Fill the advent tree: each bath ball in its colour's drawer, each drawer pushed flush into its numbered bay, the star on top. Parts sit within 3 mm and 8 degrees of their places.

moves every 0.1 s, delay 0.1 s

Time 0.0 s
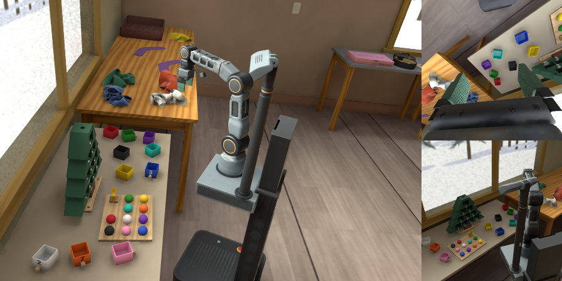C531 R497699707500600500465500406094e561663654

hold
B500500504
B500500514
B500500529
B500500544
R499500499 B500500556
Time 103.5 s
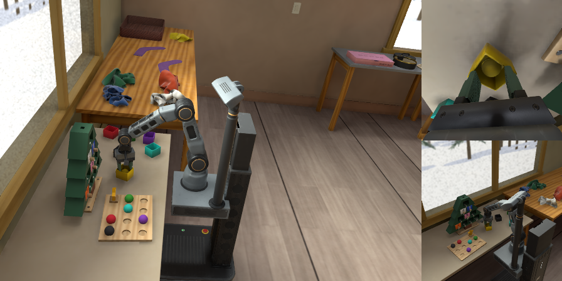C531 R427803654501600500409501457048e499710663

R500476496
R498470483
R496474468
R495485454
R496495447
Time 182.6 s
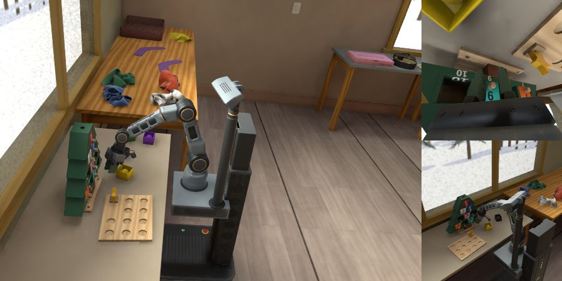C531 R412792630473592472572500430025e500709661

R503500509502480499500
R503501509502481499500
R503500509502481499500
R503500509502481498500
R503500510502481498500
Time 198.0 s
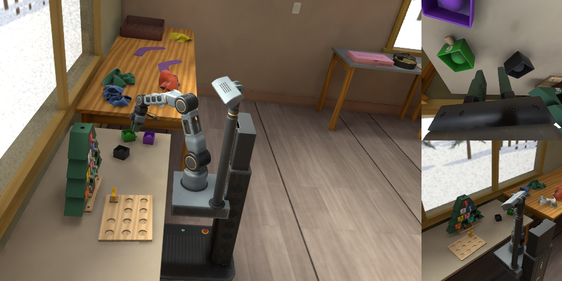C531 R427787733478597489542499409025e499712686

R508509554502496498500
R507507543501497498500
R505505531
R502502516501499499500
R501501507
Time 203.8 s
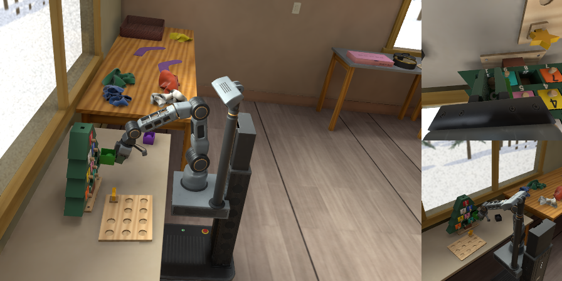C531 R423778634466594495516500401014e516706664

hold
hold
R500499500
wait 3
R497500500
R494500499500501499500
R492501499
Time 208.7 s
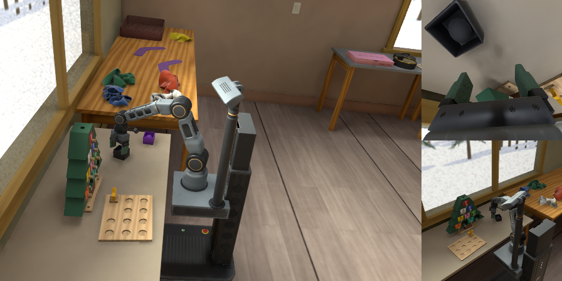C531 R413793683493599491581500442083e494712671

R503515543507482496500
R502512534506486497500
R502508524504490498500
R501504513502495499500
R500501506501498500500
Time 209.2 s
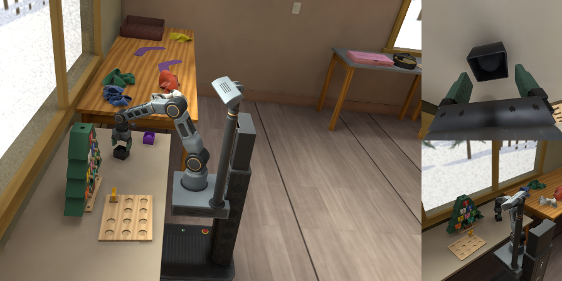C531 R414799701500600499593500464083e488715677

hold
R500500500
hold
R500500500
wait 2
R500511500501499500500
R500522501501499500496
R500526501
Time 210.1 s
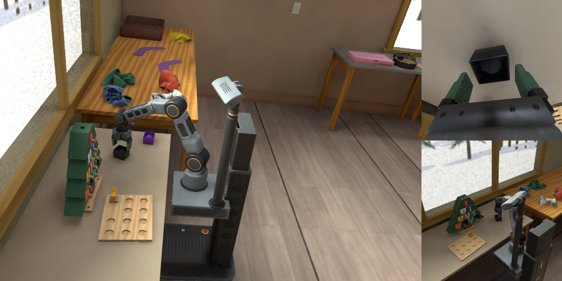C531 R414801702500600500594500465083e487716678

R500521501
R500512500500500500496
hold
R501500500500500500496
hold
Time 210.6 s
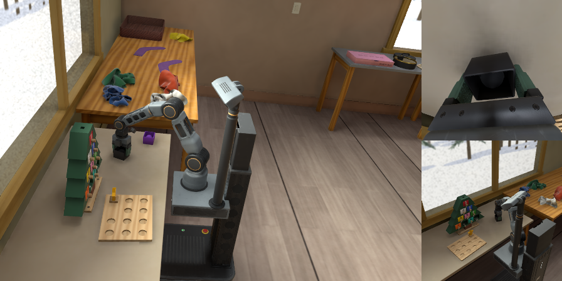C531 R414810702500600501594500465075e483718679

R500499500500500500496
hold
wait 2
R500499500500504500500
R500498500500509500500
R500497500500514500500
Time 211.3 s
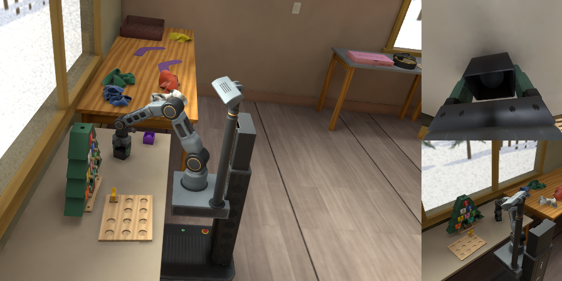C531 R414809702500600501593500464072e483718679

R500498500500517500500
R500499500500519500500
R500499500499520500500
R500499500499520500500
R500500500500520500500
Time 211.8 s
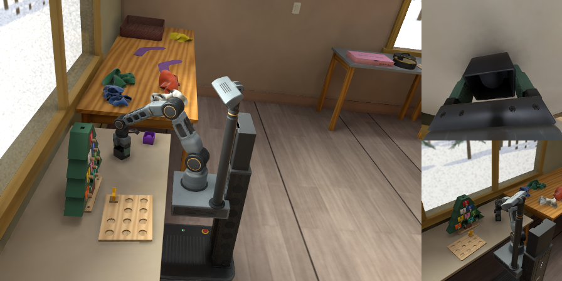C531 R414808702500600500578500437072e484718679

R499500500500519500500
R499500500500519500500
R500500500500519500500
R500500500500520500500
R500500500500519500500
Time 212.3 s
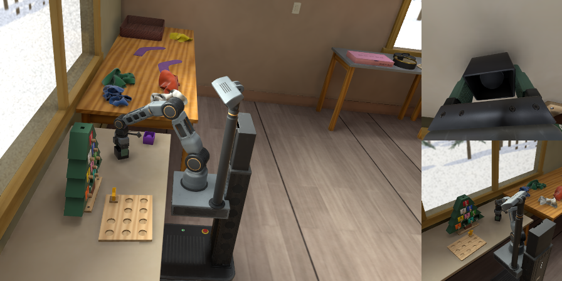C531 R414809702500600500551500414072e484718679

R500501500500518500500
R500502500500515500500
R500503500500511500511
R500502500500506500500
hold
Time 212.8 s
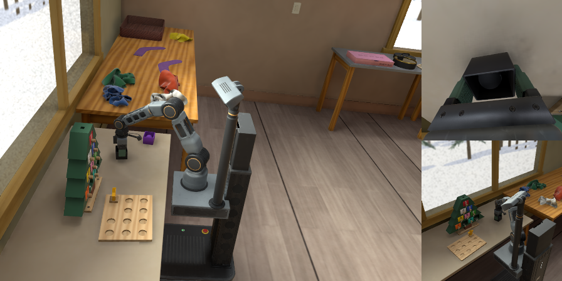C531 R414809702500600500524500403072e483718679

hold
hold
hold
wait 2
R500493500500496501500
R500485500500491501496
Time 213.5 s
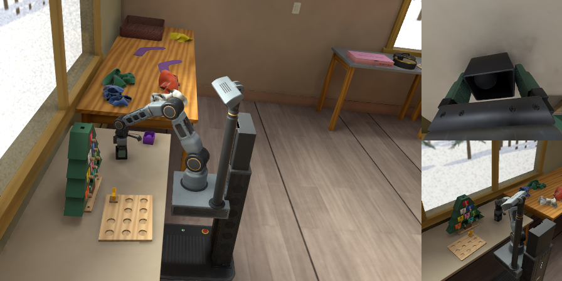C531 R414809702500600500522500403083e483718679

R500477500499485502500
R498473500499482502500
R498472501499481502500
R497473502499481502500
R495475504499480503496
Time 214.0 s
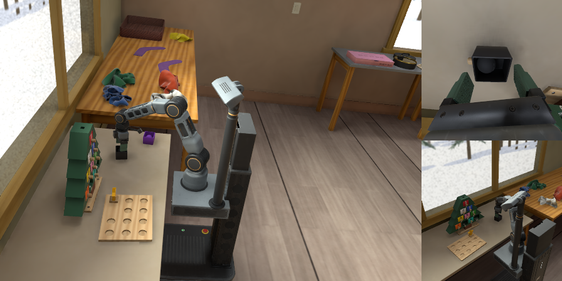C531 R413798702497600498547500412079e488715678

R492478506499480503500
R489483509498480502496
R485488511498481501500
R482494514498481501496
R481497516498481502500
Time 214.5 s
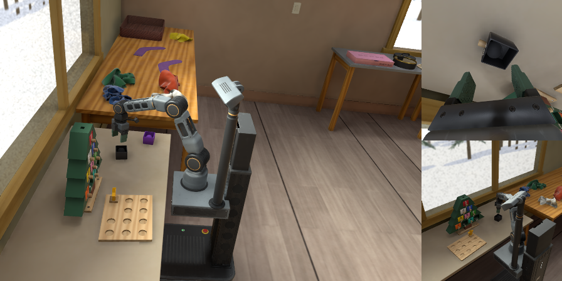C531 R408788705495600494575500434071e487716680

R483500517498480502496
R486500516498480502500
R489501514498481501496
R493502513498481501500
R498503511498480501496
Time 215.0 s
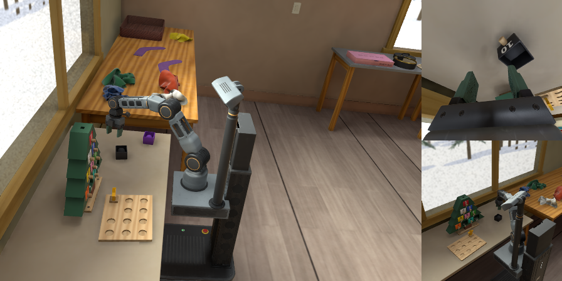C531 R400787713496599488593500464059e478723686

R502503510497480501500
R506503508497481501496
R511505507497481501500
R516506505498481500496
R520506503498481500500
